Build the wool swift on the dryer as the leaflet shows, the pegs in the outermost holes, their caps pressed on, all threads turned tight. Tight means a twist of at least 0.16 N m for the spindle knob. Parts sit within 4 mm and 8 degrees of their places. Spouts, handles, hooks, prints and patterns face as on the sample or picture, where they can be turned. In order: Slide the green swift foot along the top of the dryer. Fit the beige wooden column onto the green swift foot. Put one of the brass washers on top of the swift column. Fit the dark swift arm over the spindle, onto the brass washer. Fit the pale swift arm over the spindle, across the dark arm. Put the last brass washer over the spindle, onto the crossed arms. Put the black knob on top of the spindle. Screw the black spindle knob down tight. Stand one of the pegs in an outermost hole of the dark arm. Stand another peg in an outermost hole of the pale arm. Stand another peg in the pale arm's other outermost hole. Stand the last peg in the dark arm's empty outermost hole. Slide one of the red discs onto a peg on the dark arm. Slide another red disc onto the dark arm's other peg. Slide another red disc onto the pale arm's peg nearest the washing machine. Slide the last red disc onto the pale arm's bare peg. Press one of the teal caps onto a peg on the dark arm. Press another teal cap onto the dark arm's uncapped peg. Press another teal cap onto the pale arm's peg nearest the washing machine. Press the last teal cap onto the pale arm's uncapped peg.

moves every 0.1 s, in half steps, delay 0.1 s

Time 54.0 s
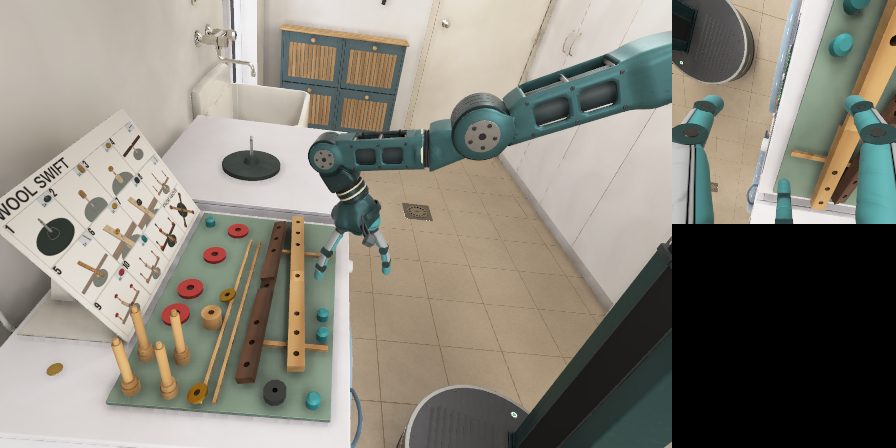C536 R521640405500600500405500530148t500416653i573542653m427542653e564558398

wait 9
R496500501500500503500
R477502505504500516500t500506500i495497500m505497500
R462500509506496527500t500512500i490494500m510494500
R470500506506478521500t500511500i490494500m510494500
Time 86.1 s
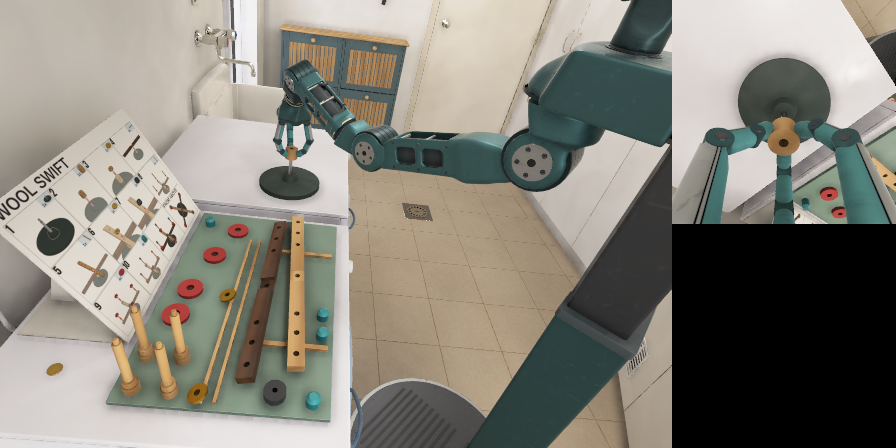C536 R481630507499600501522501403027t500478652i519511651m482511651e532594448

R502500496i464477471m536477470
Ri464477471m536477470
R500502500i464477471m536477470
R500504500i464477471m536477470
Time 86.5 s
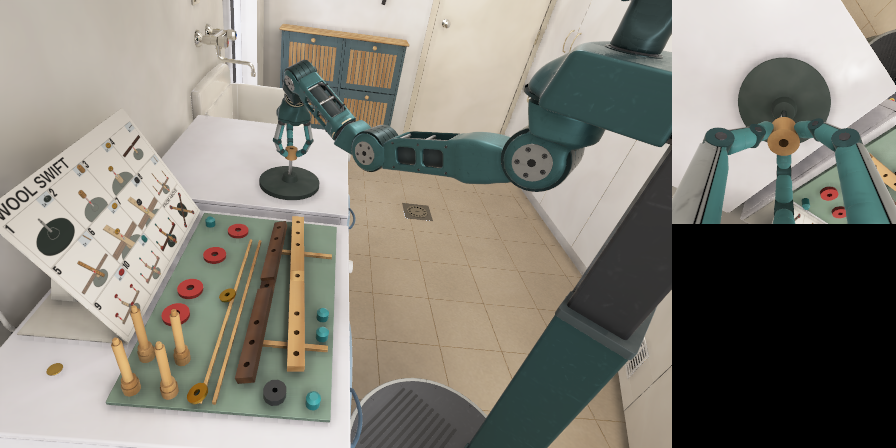C536 R481630507499600501522501403027t500478652i519511651m482511651e532595448

R500504500i464477471m536476470
R500504500i464477471m536476470
Ri464477471m536476470
Ri464477471m536476470
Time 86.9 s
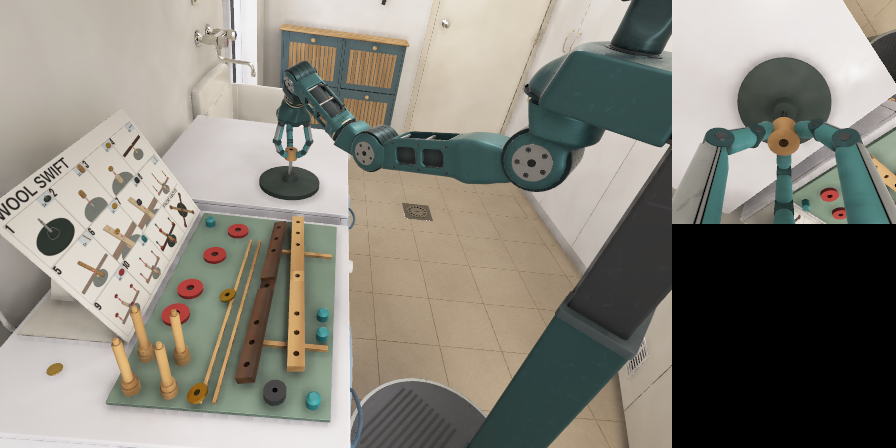C536 R481631507499600501522501403027t500478652i519511651m482511651e532594448

Ri464476471m536476470
Ri464476471m536476470
R500510500i464476471m536476470
R500528500i464476471m536476470
R500546500i464476471m536476470
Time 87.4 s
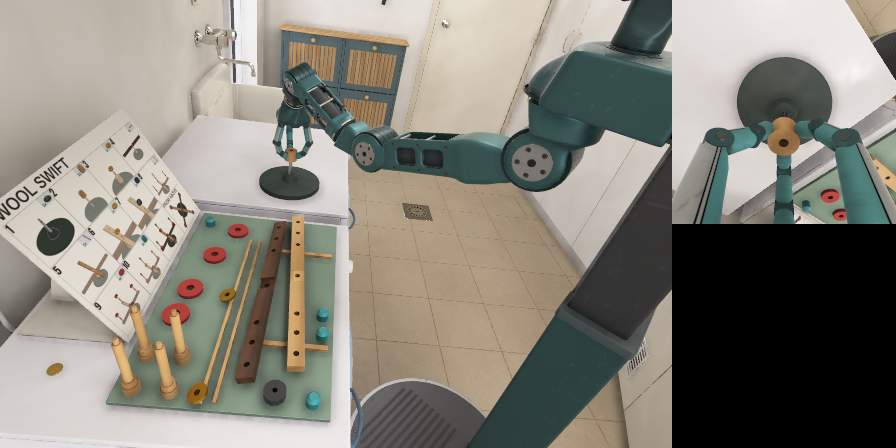C536 R481632507499600501522501403027t500478652i519511651m482511651e532595448

R500554500i464476471m536476470
R500550500i464476471m536476470
R500532500i464476471m536476470
R500518500t500518491i480486488m520486488
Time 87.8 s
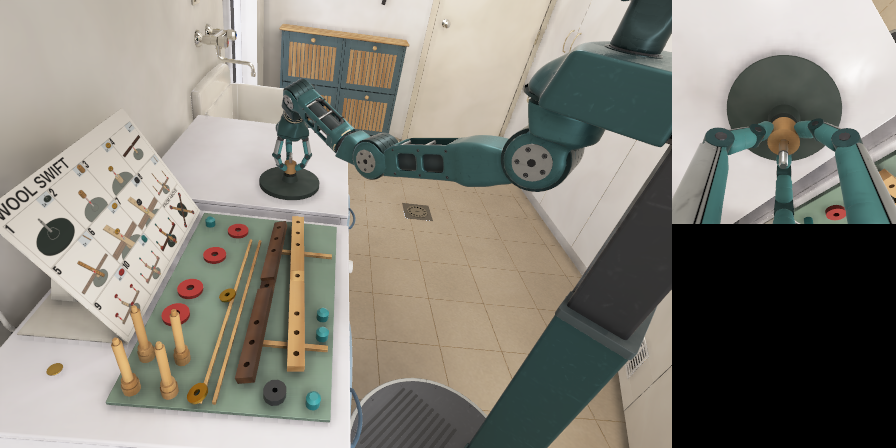C536 R481642507499600501522501403027t500478652i519511651m482511651e533599447

R500508500t500500499i499500500m501500500
Rt500499500i501500500m499500500
Rt500499500i501501500m499501500
Rt500499500i501501500m499501500
Rt500498500i502501500m498501500
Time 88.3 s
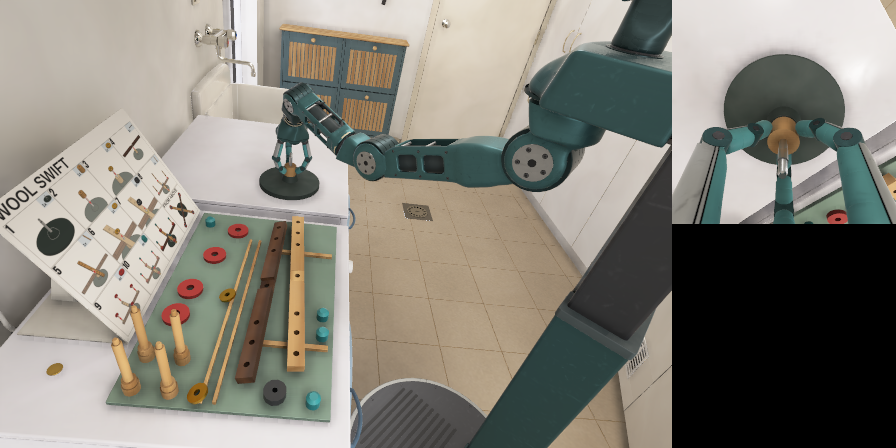C536 R481644507499600501522501403032t500475652i521512652m480512652e534599446

Rt500497500i503502500m497502500
Ri502501500
Rt500498500m497502500
R500484500i501501500
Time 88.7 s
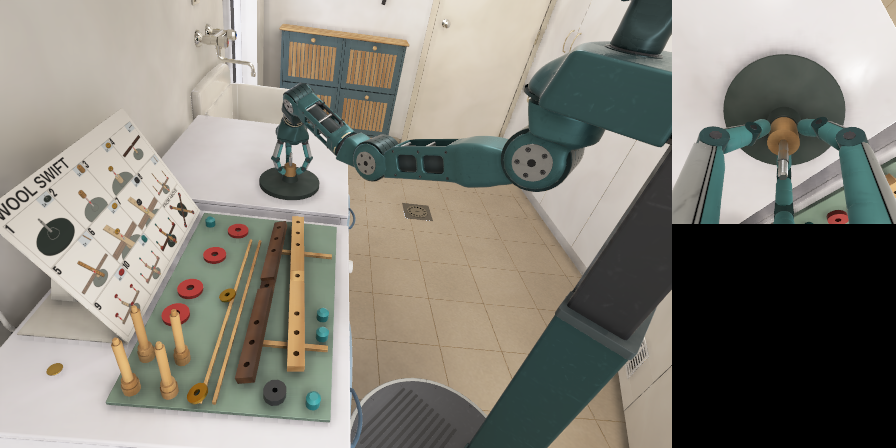C536 R481644507499600501522501403038t500472652i524514652m477513652e534600446

R500454500t500499500
R495428491m501500500
R484422474499498499500t500509497i489494496m511493496
R468442451496496496500t500501500i499499500m501499500
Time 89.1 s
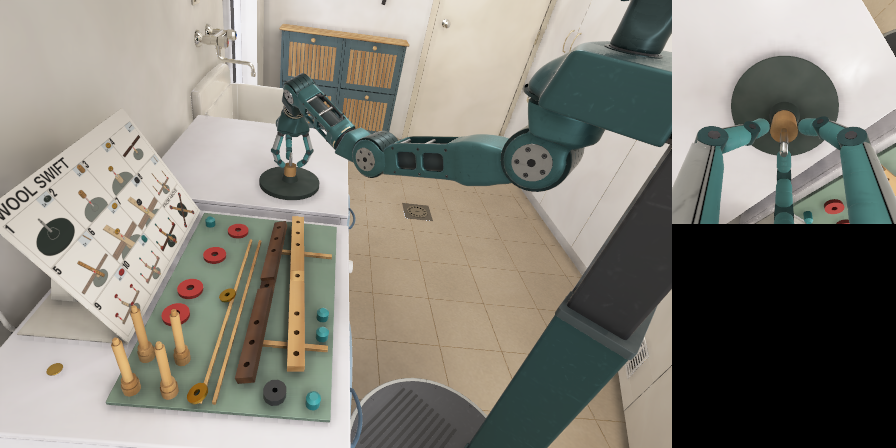C536 R481636506499600501522501403041t500471652i525514652m475514652e533597447

R450476426495492494500t500503499i496497499m505497498
R442504409493490493500t500514495i483490492m518490491
R442514401493490493500t500501500i499499500m502499500
R447514396493492493500t500509497i488493495m511493495
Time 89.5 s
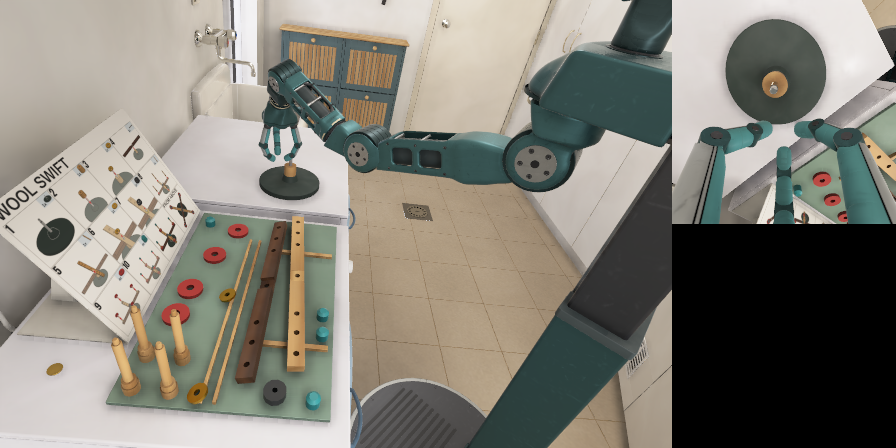C536 R472629493502600498527497404022t500479650i516510649m485509649e526593441

R451512398495492491500t500492504i511506505m488507506
R455512397495492491500
R458512394496490493500
R464514391496490493500t500497501
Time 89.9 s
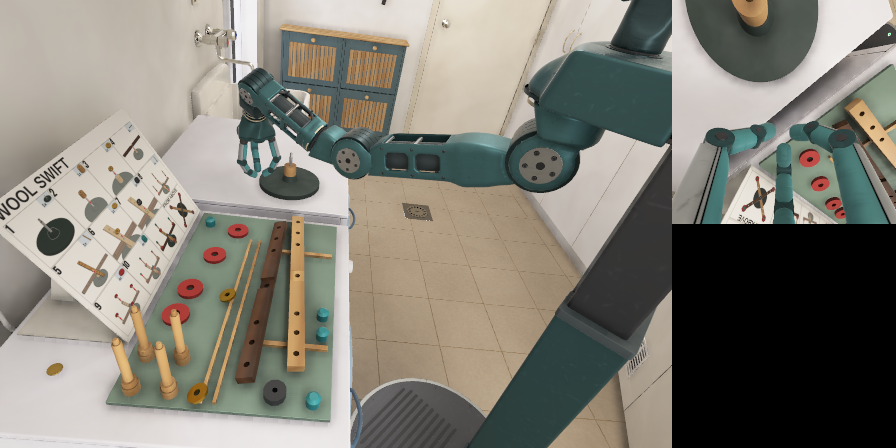C536 R462632472508599494532492406024t500478651i517510651m483510651e519591430

R468514390496492493500
R474512390497492491500
R477512387497492491500
R481510389497492491500
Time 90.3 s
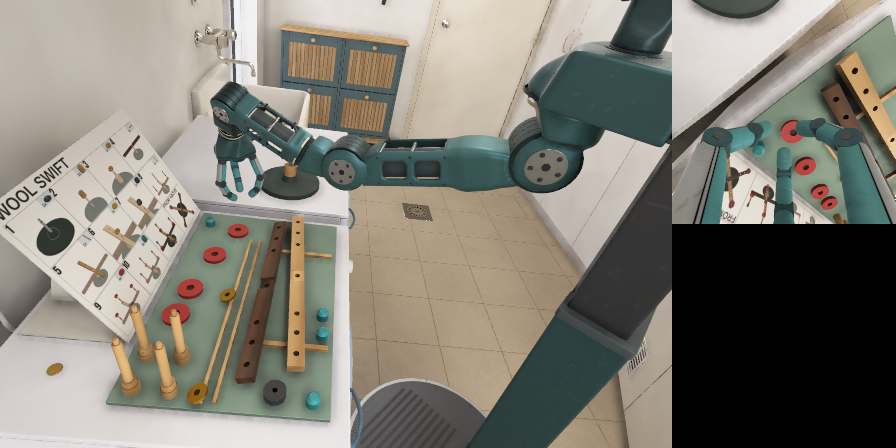C536 R455635449514599493538488408033t500475652i522512652m478512653e515591418

R487510386497492491500
R491510388500490492500
R497512385500490492500
R499510385500492492500
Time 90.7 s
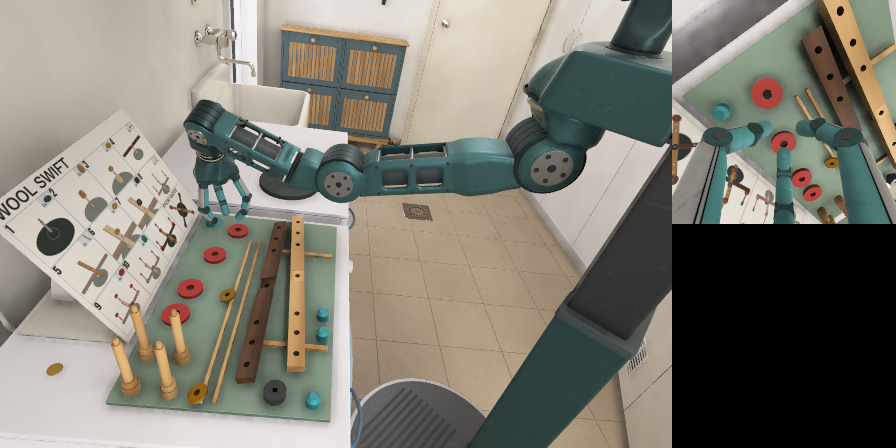C536 R452637426521598493543485411033t500475653i522512652m478512653e512591405

R505510386500492492500
R509508387503490492500
R515508387503490492500
R516506397503492492500
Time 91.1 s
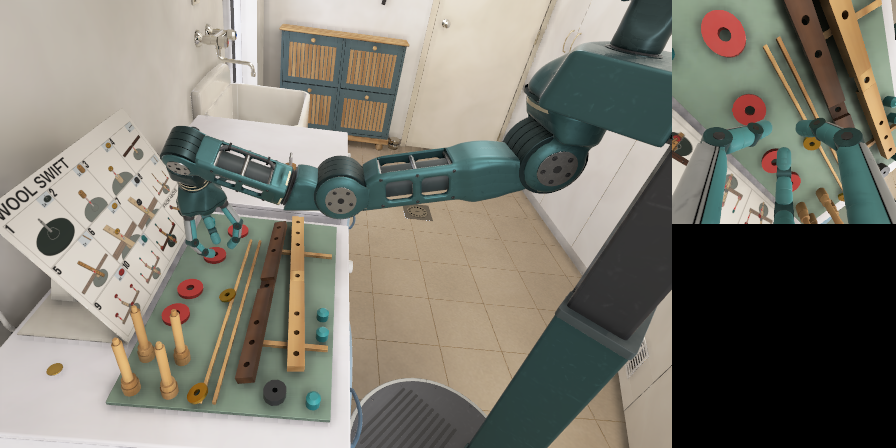C536 R453639403527596496547483413033t500475653i522512652m478512653e511590392

R515506417503494494500
R510502447502496496500
R505502476
hold
